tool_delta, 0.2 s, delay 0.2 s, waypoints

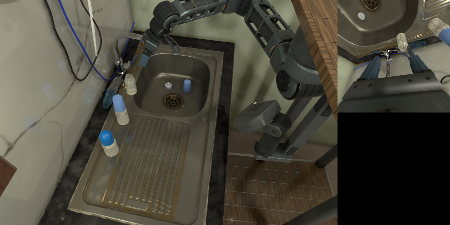R -91 657 768, -37 92 15, -36 1 -93, 76. Camera 868, 0 81 59, 100 0 0

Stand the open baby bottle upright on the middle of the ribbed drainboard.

R483537561499501496500
